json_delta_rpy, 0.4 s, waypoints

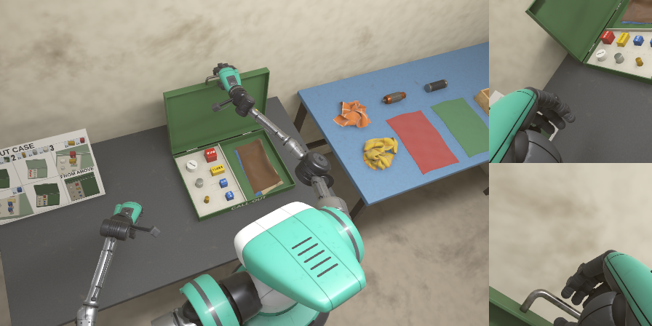R 796 -288 392, 70 -10 -71, 70 -10 70, 23, tips 15 28 124, 21 66 125, 4 66 125, -13 66 122, -27 69 109. L 402 240 343, 1 0 -100, -80 60 -1, 62, tips 15 -9 124, 21 -85 125, 4 -85 125, -13 -86 122, -28 -88 109. Base. Camera -194 384 1637, 41 -37 -83, -53 -84 12

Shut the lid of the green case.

{"right": {"position": {"x": 17.8, "y": -2.2, "z": -6.3}, "rotation": {"roll": 0.0, "pitch": -0.1, "yaw": 0.0}, "thumb": {"thumb_x": 0.1, "thumb_y": 0.1, "thumb_z": -0.3}, "index": {"index_x": 0.0, "index_y": 0.8, "index_z": 0.0}, "middle": {"middle_x": 0.0, "middle_y": -0.6, "middle_z": 0.0}, "ring": {"ring_x": 0.0, "ring_y": -0.1, "ring_z": 0.0}, "little": {"little_x": 0.4, "little_y": 0.3, "little_z": 0.0}}, "left": {"thumb": {"thumb_x": 0.0, "thumb_y": 0.2, "thumb_z": 0.0}, "index": {"index_x": 0.0, "index_y": 0.4, "index_z": 0.0}, "middle": {"middle_x": 0.0, "middle_y": 0.4, "middle_z": 0.0}, "ring": {"ring_x": 0.1, "ring_y": 0.3, "ring_z": 0.0}, "little": {"little_x": -0.1, "little_y": 0.3, "little_z": 0.0}}, "base": {"forward": -0.2, "left": 0.0, "turn_left": 0.0}}
